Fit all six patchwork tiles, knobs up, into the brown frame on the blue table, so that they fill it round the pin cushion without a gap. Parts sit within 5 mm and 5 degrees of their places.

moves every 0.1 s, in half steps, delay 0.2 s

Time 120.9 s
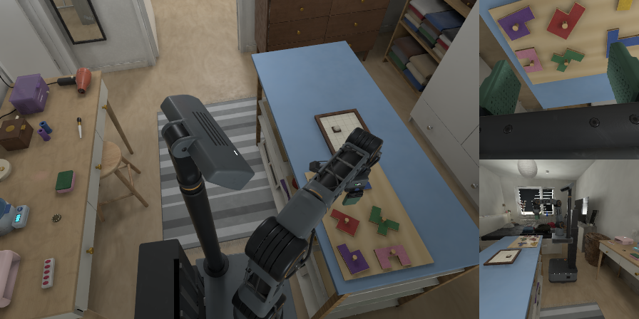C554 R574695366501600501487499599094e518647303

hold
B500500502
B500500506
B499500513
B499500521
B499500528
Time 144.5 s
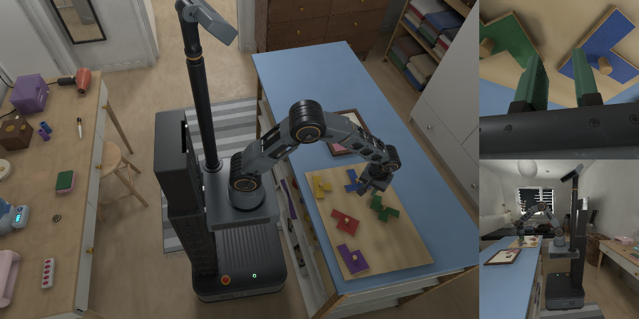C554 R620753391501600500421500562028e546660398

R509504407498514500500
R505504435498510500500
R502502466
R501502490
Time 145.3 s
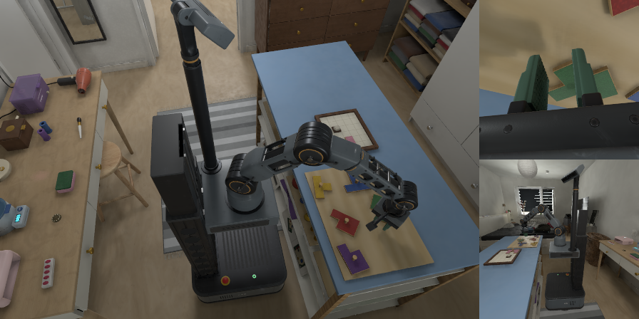C554 R623753364500600500429500571028e550665390

hold
R494500497
hold
R496500500
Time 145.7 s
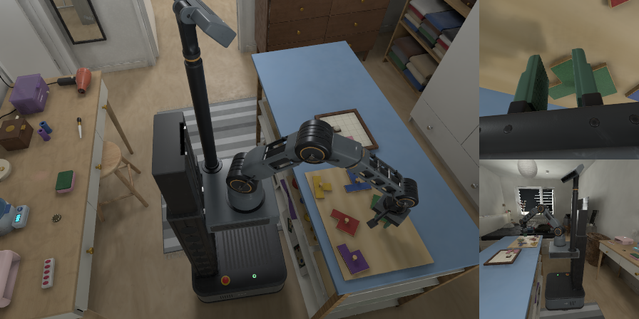C554 R624753365500600500429500571028e550664390

hold
hold
R504502516
R511502529
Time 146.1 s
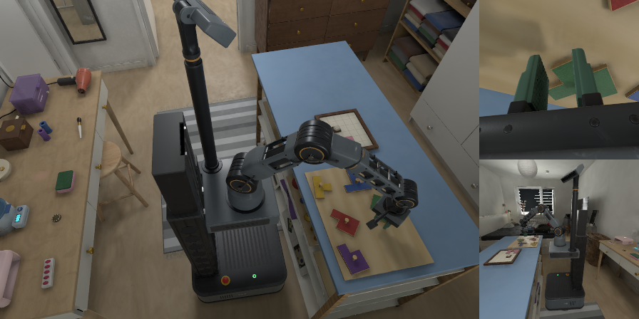C554 R623753365500600500429500571028e550664390

R521502546
R526504556
R526506558
R524512554
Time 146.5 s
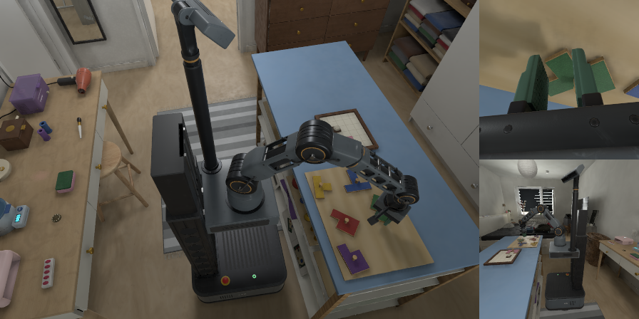C554 R626753371500600500429500571028e552666393

R516524539
R508536519500500500472
R501532508
R496520502
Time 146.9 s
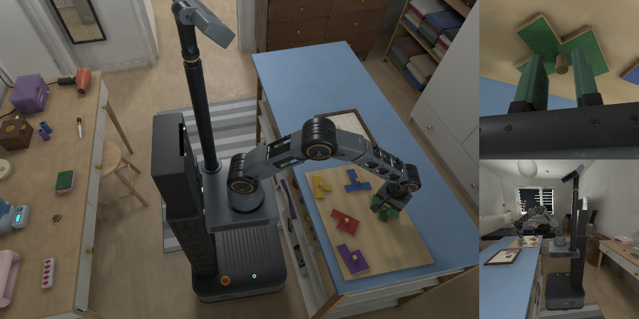C554 R631757381500600500429500571028e556669396

R496508498
hold
hold
hold
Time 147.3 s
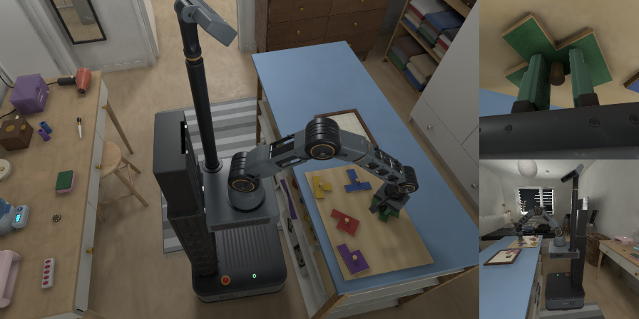C554 R632761382500600500429500571015e557670395

hold
hold
hold
hold
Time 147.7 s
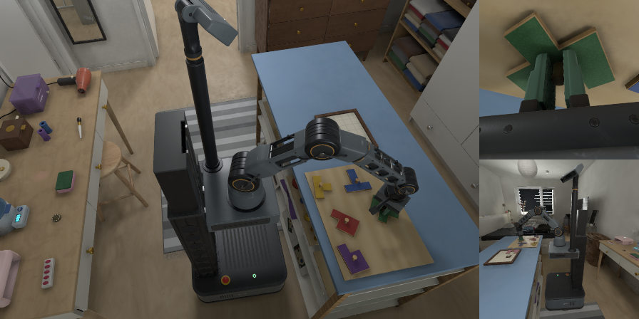C554 R631761381500600500429500571013e557670395

hold
hold
hold
hold
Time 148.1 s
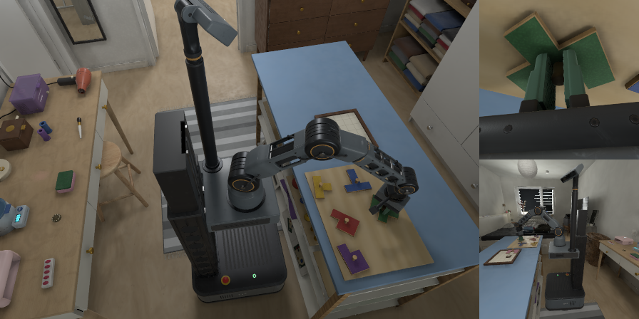C554 R632761381500600500429500571013e557670395

hold
R496482502
R495462509
R489442533500496500500
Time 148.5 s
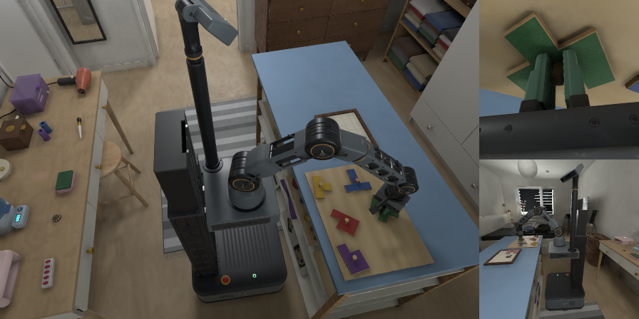C554 R632760381500600500429500571013e556669395

R482436562500492500500
R473456593500484500500
R469484612500478500500
R468498622500476500500
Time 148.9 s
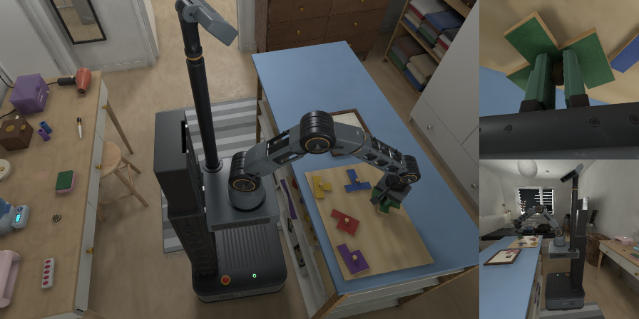C554 R629748390501600500426500567013e549663401

R468500624500478500500
R466502622500478502500
R466502620500476502500
R466502618500476500500
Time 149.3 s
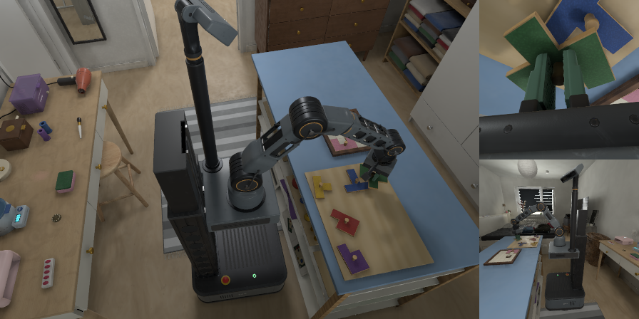C554 R622747416500600499416501554013e545660410

R468502620500476500500
R468502622502476500500
R468502622502476500500
R468502618500478500500
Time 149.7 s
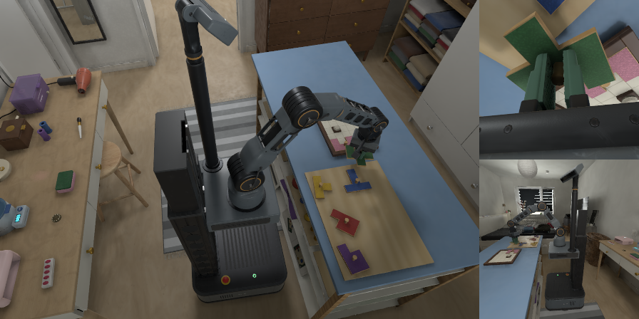C554 R616747442500600499407500537013e543660420

R469504612500480500500
R475512593500482500500
R481520572500486500500
R488524543502492502500
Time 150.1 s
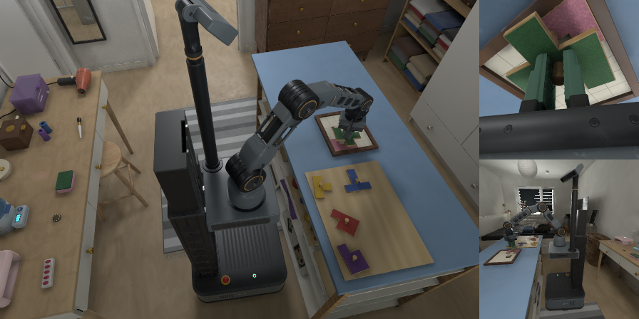C554 R609748467500600499402501522013e542663430

R492524521
R497514506
R498506502
hold
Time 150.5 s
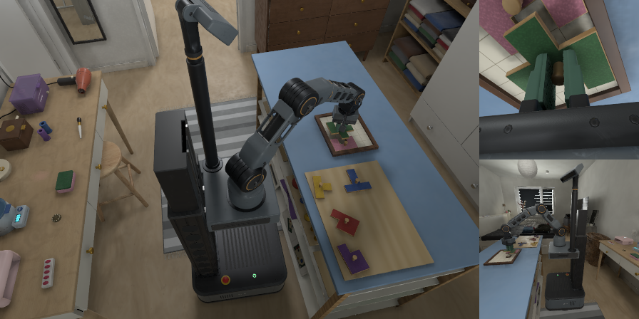C554 R607752475499600500401499516013e543666434

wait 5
R498504502
R498506500
R498508500
R498510502
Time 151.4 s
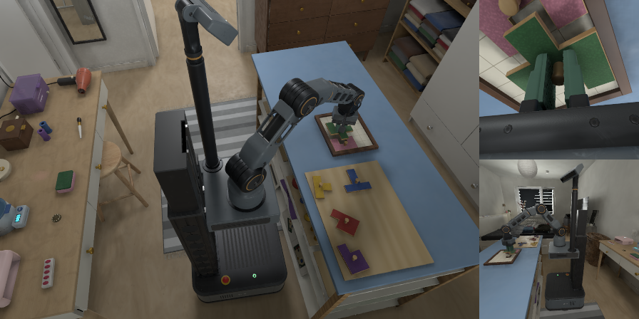C554 R607753474500600500401500516013e544666434

R498512502
R498512502
R498512500
R498512502
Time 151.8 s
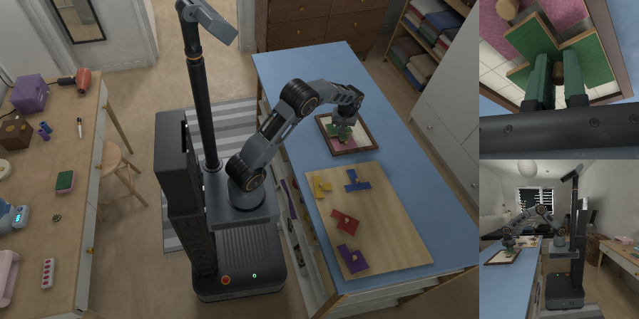C554 R607755474499600500401499516013e544667434

R498512502
R498512502
R498514500
R498514500
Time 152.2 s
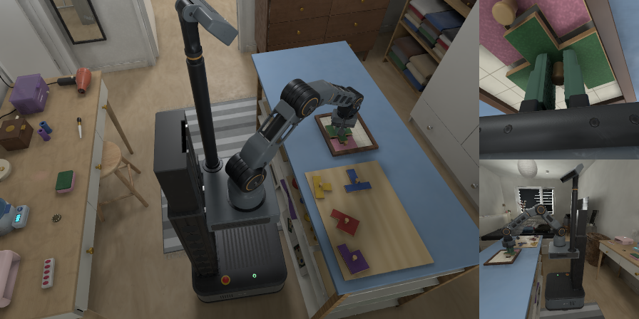C554 R607757474500600500401500516013e545667435

R498512502
R496510502
R496508500
R498506500
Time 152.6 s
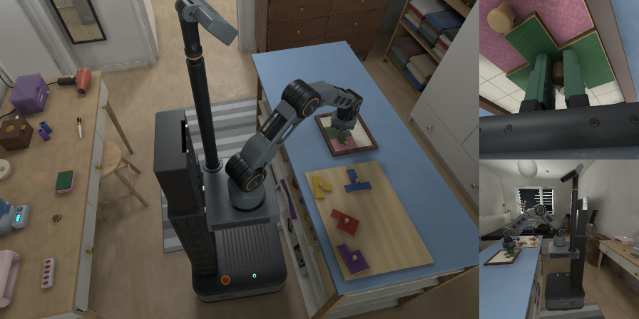C554 R607760474500600500401500516013e546668435

R498506500
hold
hold
R496504502500500500510
R496504502500498500506
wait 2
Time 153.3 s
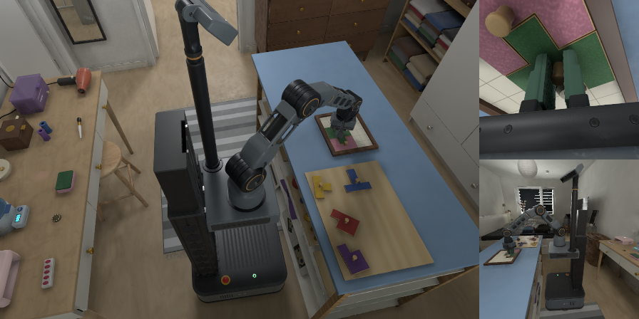C554 R607760474500600500401500516013e546668435

R498502502
hold
R498490502498500500509
R498470502
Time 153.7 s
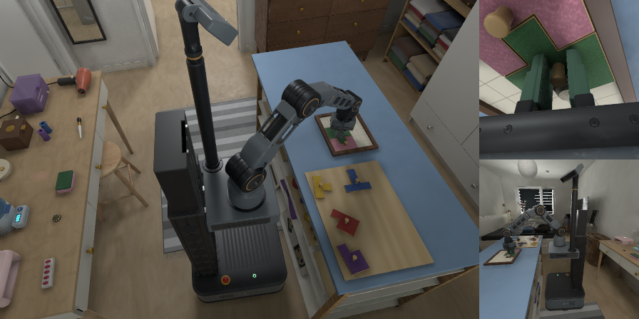C554 R607761474500600500401500516019e546668435

R496458476
R491460431500502500500
R487472395
R486488379
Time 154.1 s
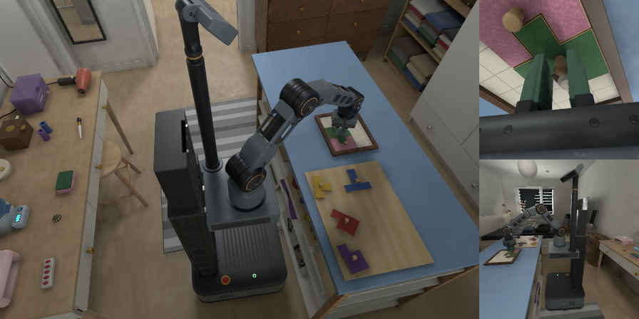C554 R606753467500600499401500516019e542663430

R483500373500500500500
R483504371500502500500
R483502369
R485502369
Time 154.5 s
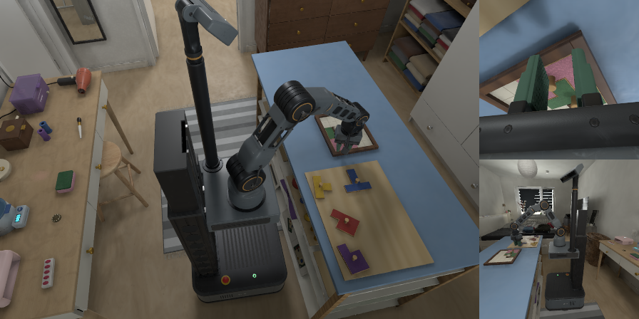C554 R603751440500600500401500517028e536655417

R485504369
R483504371498502500500
R483504371
R485504369
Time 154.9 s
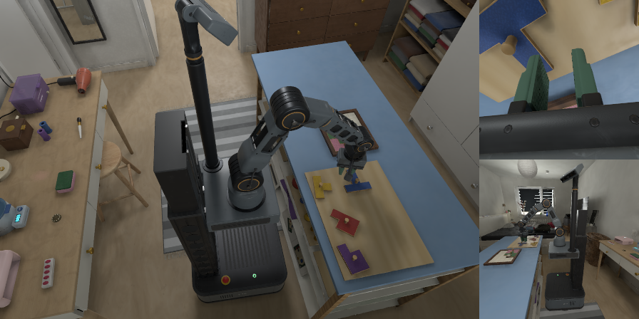C554 R601752411500600500402500518028e531652406

R485504369
R485504369500502500500
R483504371
R483504371
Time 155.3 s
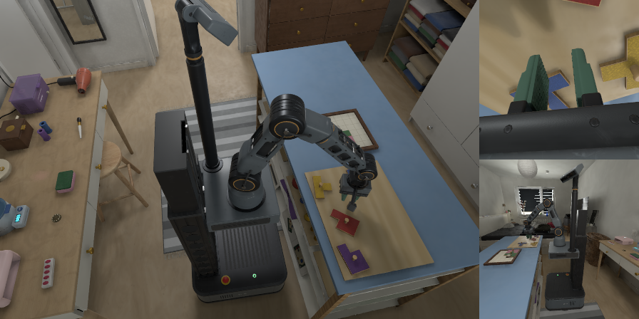C554 R598752382500600501402500519028e530651398

R485504371
R487504371498502498500
R487504375
R488504383
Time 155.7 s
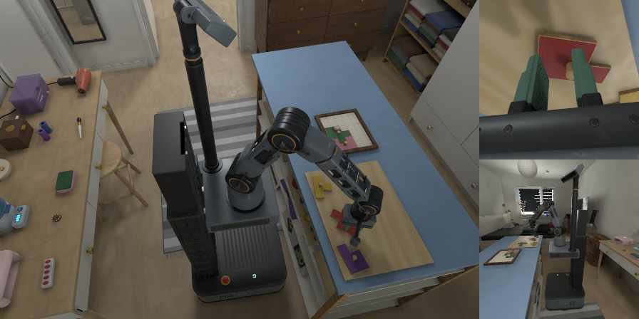C554 R595753352500600501402500520028e532654388

R492504404
R493502430
R494502456
hold
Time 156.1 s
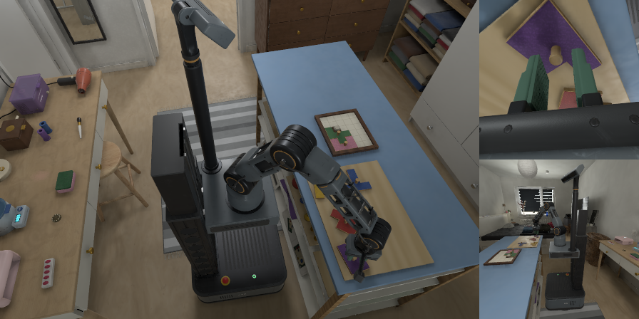C554 R592753330500600501402500520028e534658378

R500502500
hold
hold
hold
hold
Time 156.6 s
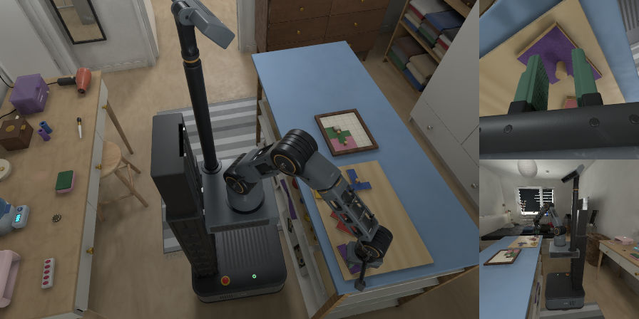C554 R592753328500600500402500520028e534658377

R501500506
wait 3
R501508514
R505514528
R507526533
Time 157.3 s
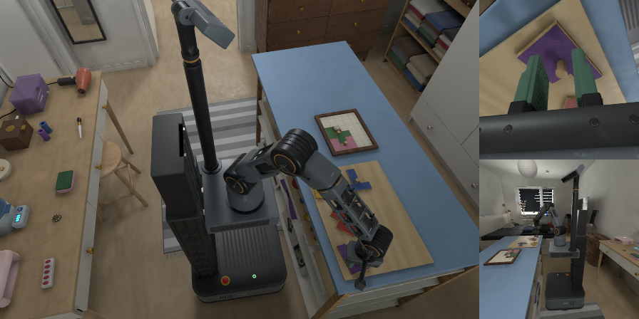C554 R592753328500600500402500520028e534658378

R507534531500502500472
R504532520
R501522510
R498510504
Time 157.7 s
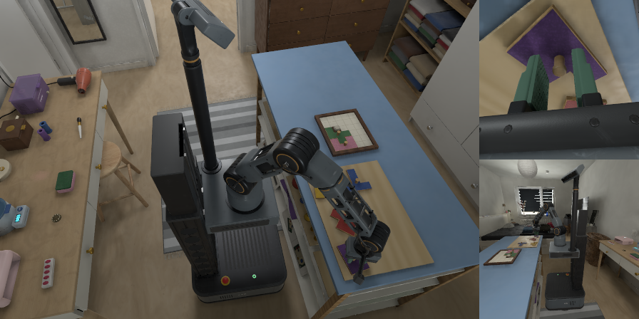C554 R594759334500600500402500521028e537659378

hold
hold
R500484504
R503462510
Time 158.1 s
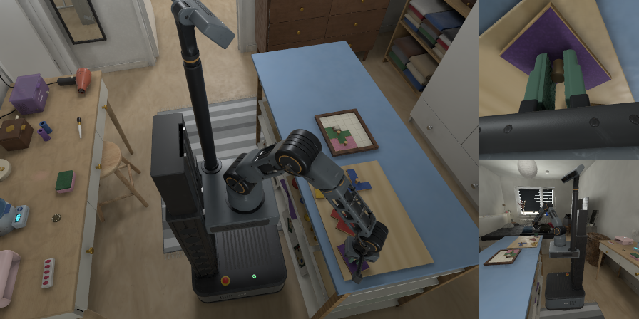C554 R594761335501600500402501521013e537659378

R510444537
R517440571
R526460600500502502500
R532486615500504502500
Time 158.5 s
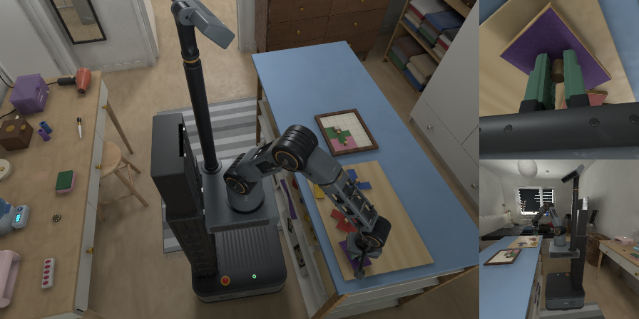C554 R596752340501600500402501521013e533655384

R535500623500504500500
R535502625500504500500
R533502625502504500500
R535504625502504500500
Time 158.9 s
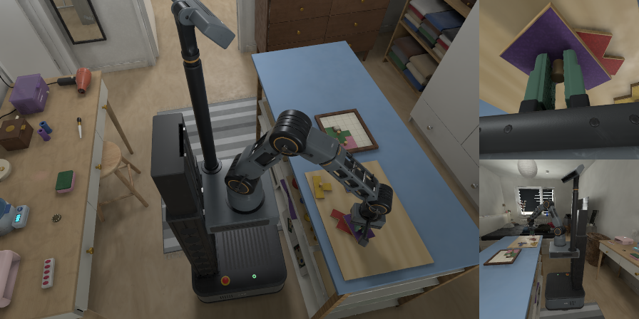C554 R602748364500600499403501523013e533653394

R535504625502504500500
R535504625500504500500
R535504625500504500500
R535504625502504500500
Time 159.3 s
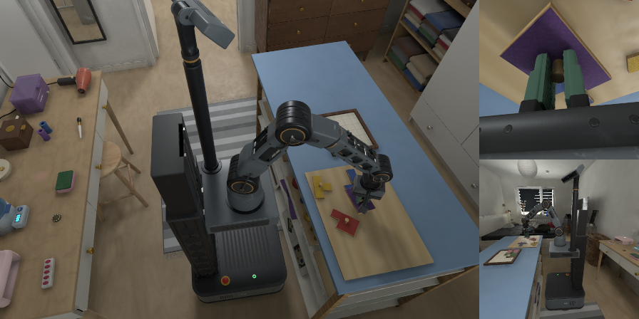C554 R610748391500600500403500526013e537655402

R535504625
R535504623502504500500
R535504621
R532502619502504500500
